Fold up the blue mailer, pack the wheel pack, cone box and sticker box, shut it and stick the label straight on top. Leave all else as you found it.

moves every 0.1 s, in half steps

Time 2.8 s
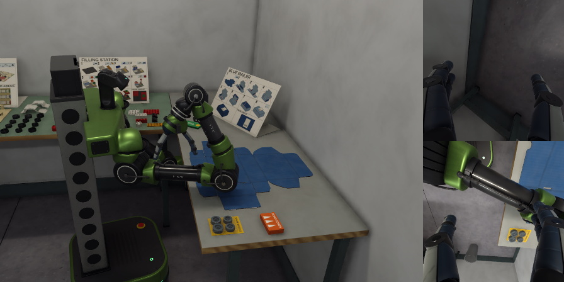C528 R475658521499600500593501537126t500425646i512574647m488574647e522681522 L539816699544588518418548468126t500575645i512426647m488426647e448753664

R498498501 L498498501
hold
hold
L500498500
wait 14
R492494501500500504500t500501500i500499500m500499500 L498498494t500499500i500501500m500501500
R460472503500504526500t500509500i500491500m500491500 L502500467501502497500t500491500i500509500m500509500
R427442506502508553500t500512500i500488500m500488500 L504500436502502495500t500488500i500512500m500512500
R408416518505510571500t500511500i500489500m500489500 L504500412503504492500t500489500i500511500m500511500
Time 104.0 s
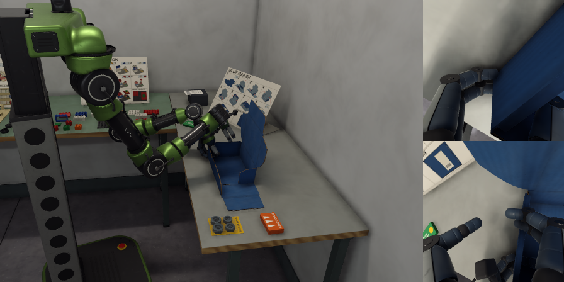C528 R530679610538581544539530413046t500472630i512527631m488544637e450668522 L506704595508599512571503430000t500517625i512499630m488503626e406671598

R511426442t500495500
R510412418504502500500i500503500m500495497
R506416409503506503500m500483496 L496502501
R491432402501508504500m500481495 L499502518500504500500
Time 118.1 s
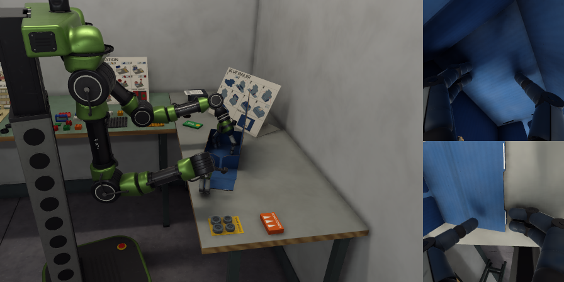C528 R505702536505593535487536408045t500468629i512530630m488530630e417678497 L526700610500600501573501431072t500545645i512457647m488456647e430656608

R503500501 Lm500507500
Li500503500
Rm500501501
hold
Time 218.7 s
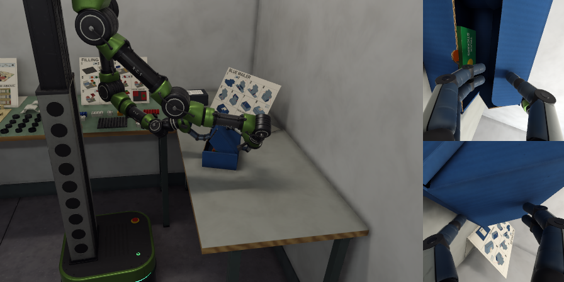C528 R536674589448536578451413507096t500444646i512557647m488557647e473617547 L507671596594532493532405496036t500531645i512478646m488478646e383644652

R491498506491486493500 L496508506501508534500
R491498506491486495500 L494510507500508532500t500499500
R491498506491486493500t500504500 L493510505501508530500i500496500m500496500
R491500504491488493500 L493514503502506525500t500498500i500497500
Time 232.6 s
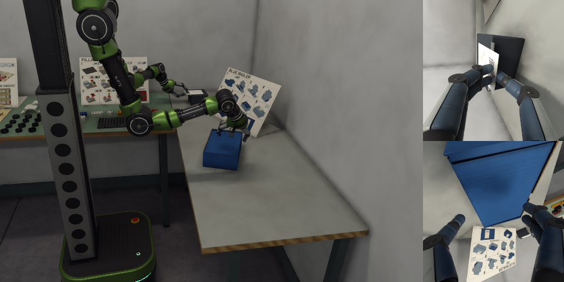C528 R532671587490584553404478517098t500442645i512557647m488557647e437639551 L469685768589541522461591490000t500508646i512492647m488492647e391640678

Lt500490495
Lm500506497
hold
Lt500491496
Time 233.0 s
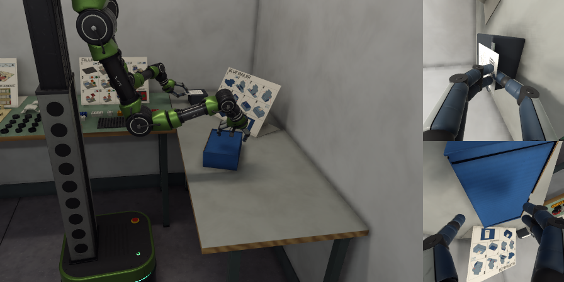C528 R532671587490584553404478517098t500442645i512557647m488557647e437639551 L469685768589540522461591490000t500507645i512493648m488493646e391640678

Li500509496
hold
Rt500504500i500496500m500497500 L499498498
R500498496499498498500t500512500i500488500m500489500 L495490498
R502496495498498494500t500512500i500488500m500489500 L492480497
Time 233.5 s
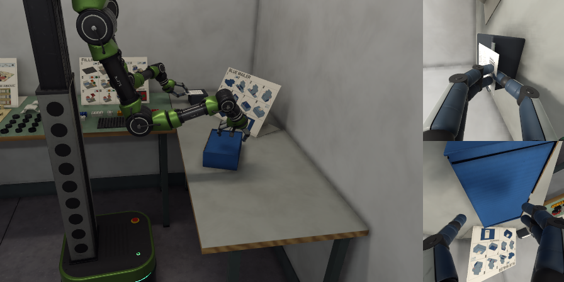C528 R532671587490585552404478516090t500446645i512552647m488553647e437639551 L469685768589540522461591490000t500507645i512493647m488493646e391640678

R505496491497498493500t500512500i500488500m500489500 L485464495
R503494490499498492500t500512500i500488500m500489500 L475448493
R503494490499498492500t500512500i500488500m500488500 L469426493
R504494490496498491500t500512500i500488500m500488500 L471412488
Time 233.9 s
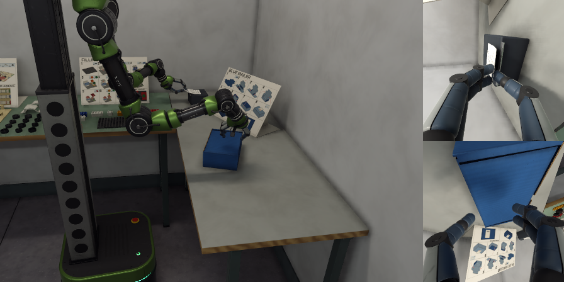C528 R533670586493586551403483515060t500461646i512537647m488539647e436639550 L466677767588541522460591490000t500506645i512494647m488492646e390641677

R507496491496498491500t500503500i500499500m500493500 L485406469502498499500
R507496491497498493500t500507499i500495499m500495499 L503408443503496501500
R505496491497498493500t500503500i500496500m500497500 L522430409
R504494490497498493500t500507499i500494499m500495499 L531454384501500502500
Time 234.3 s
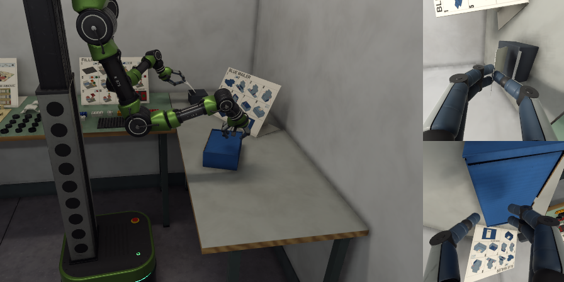C528 R534670585496587550402487514047t500468645i512532646m488532646e436640550 L465664761588541524460591490000t500506645i512494647m488492646e388642671

R504496490496498491500t500515496i500488498m500487498 L535478367501504502500
R505494491497498493500t500503500i500498500m500498500 L535488363499508503500
R505496491497498493500t500496501i500501501 L535496363499510503500
R505494491497498493500 L536498365496512501500
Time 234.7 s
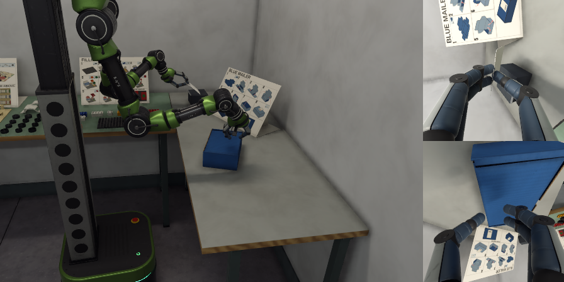C528 R536669583499588548401492513031t500477644i512525646m488525646e435640550 L471659739587543523458590491000t500506645i512494647m488492646e383644658

R505494491496498491500 L537500367496514501500
R505494491496498491500i500501500 L536500365496516501500
R505496491496498491500 L534502365497516503500t500494497m500507497
R503496492497498493500 L534504365497518503500
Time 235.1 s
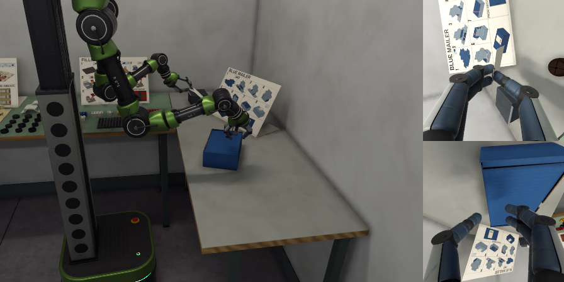C528 R537668582504589546401498512040t500471645i512527647m488528646e434640550 L479660713588545515456589493000t500506645i512494647m488492646e376644651

R502496495 L537504367495520504500
L537504367497522503500
L537506367497522503500
L537506367499522503500
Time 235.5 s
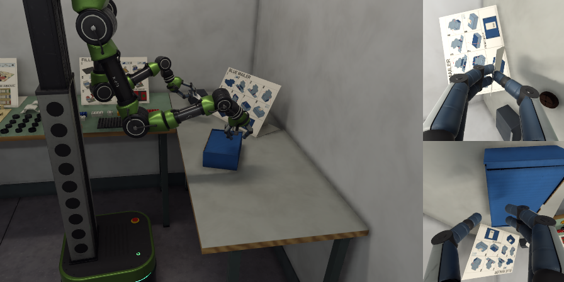C528 R538668581505589545401500512040t500471645i512528647m488528646e434640550 L486661690588548504452588497000t500506645i512494647m488493646e372644650

L537504367499522503500
L539504366499522503500
L539504366499520503500
L539504366499520503500
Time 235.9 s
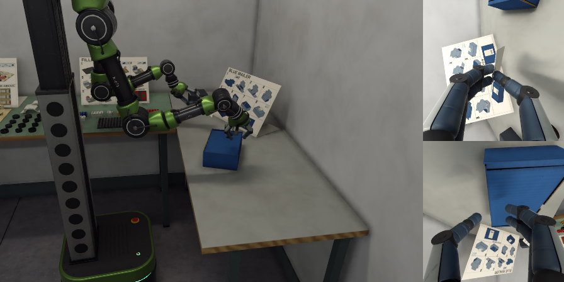C528 R538668581505589545401500512040t500471645i512528647m488528646e434640550 L492662670587549495451587502000t500506645i512494647m488493646e372644652

L539506366499518503500
L539506366499516503500
L539504366500514500500
L538502364500512500500
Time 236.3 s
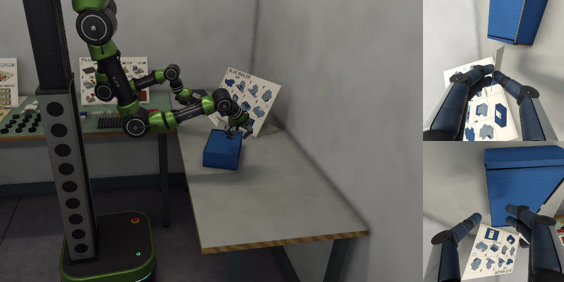C528 R538668581505589545401500512040t500471645i512528647m488528646e434640550 L500663644585550486450586507000t500506645i512494647m488493646e378644654

L538502364500510500500
L541500365500508500500
L539500366
L539500366
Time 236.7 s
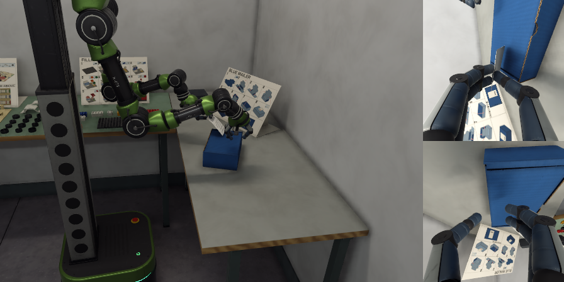C528 R538668581505589545401500512040t500471645i512528647m488528646e434640550 L507664620584550482450586510000t500506645i512494647m488493646e389644652

L538498364500500500500
L537496373500496500500
L526494410
L512496454
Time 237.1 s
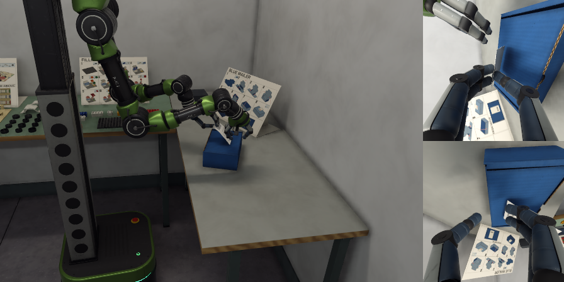C528 R538668581505589545401500512040t500471645i512528647m488528646e434640550 L514663599585551484450586509000t500506645i512494647m488493646e400641644

hold
hold
hold
hold
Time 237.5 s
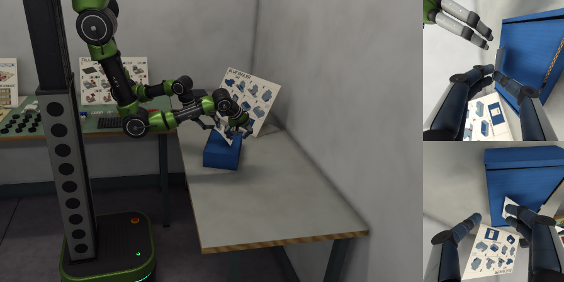C528 R538668581505589545401500512040t500471645i512528647m488528646e434640550 L514663597585551484450586509000t500506645i512494647m488493646e401641643

hold
hold
L497498503
hold
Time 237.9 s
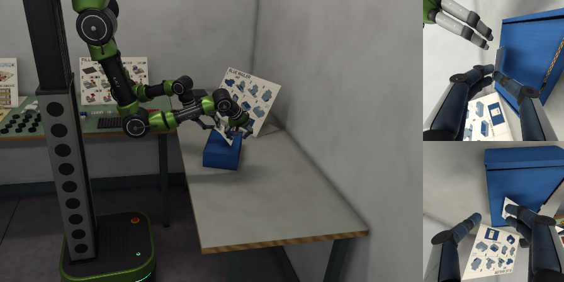C528 R538668581505589545401500512040t500471645i512528647m488528646e434640550 L514663597585551484450586509000t500506645i512494647m488493646e401641643

hold
hold
hold
R499500503 L496508501
R499500507 L496516501499498498500
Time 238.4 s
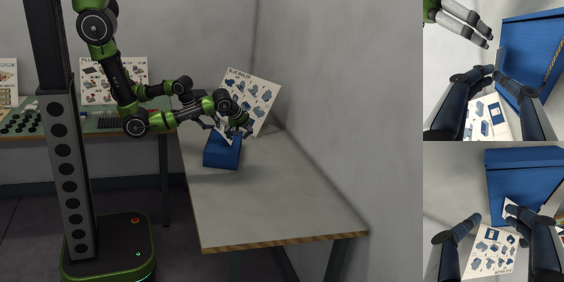C528 R538668581505589545401500512040t500471645i512528647m488528646e434640550 L514663597585551484450586509000t500506645i512494647m488493646e401641643

R499502509 L496524501500496500500
R499502509499498498500 L496524501
R499502509 L496524501500496500500t500494498m500508497
R500502511 L494524502
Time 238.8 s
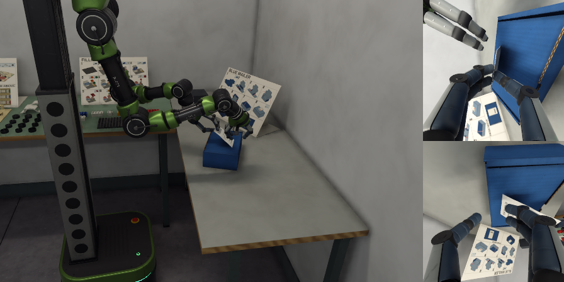C528 R538669582505589545401500511040t500471645i512528647m488528646e434640550 L514668598585551485450586508000t500506645i512494647m488493646e400641644

R502506525 L494522502
R502512542 L492518501
R503518555 L490516502
R502520558 L490516502
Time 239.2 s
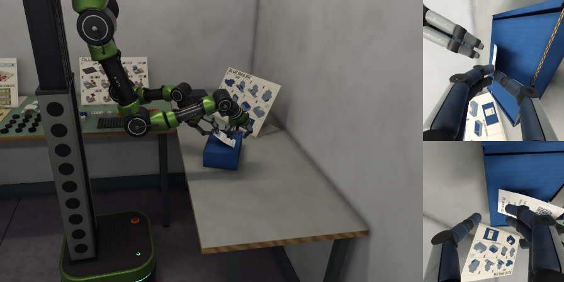C528 R538670587505589545401500511040t500471645i512528647m488528646e435640552 L513671598585550486450586508000t500507645i512494647m488493646e399642644

R499526550 L493516503
R496530538 L493516503
R494534524 L494514500
R496530510 L494512500
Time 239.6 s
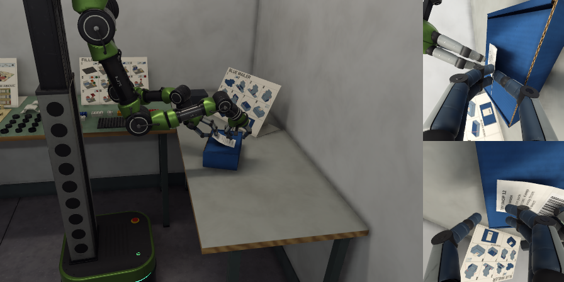C528 R539676595505589545401500511040t500471645i512528647m488528646e435640553 L512675598585551486450586508000t500507645i512494647m488493646e398642645

R497520503 L496508500
hold
hold
hold
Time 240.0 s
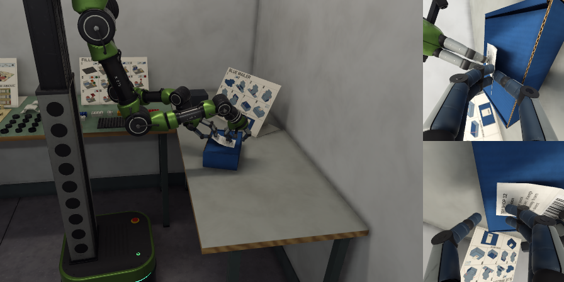C528 R538679596505589545401500511040t500471645i512528647m488528646e434640553 L512676598585550486450586508000t500507645i512494647m488493646e397642645

hold
R498508501
R498516501
R497520499
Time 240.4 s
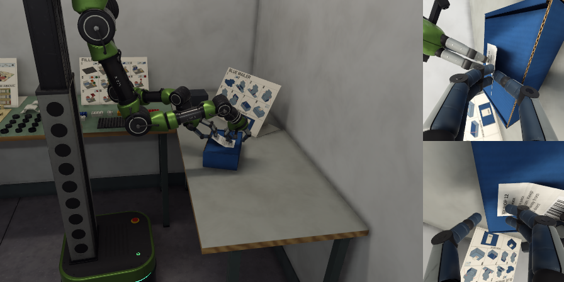C528 R538680596505589545401500511040t500471645i512528646m488528646e434640553 L512676598585550486450586508000t500507645i512494647m488493646e397642645

R497516499
R497518499
hold
R497520499i500501502
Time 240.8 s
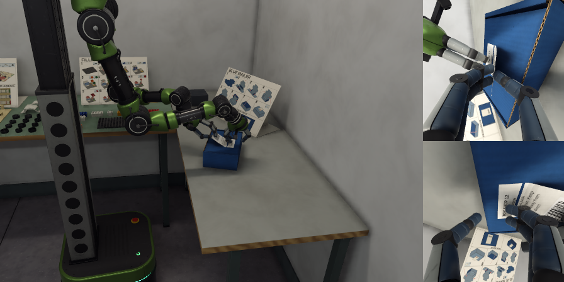C528 R538680596505589545401500511040t500471645i512528645m488528646e435640553 L512676598585550486450586508000t500507645i512494647m488494646e397642645

hold
Ri500500503
hold
R497520499
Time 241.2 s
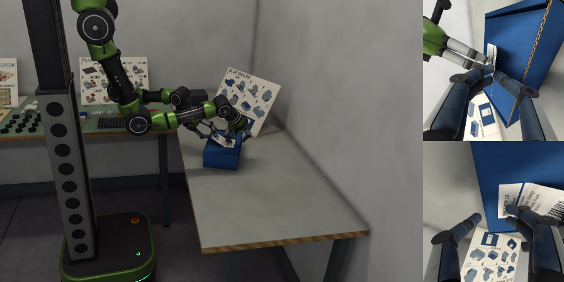C528 R539680596505589545401499511040t500471645i512528645m488528646e435640553 L512676598585550486450586508000t500507645i512494647m488494646e397642645

Ri500500504
hold
R496522500i500500504
hold
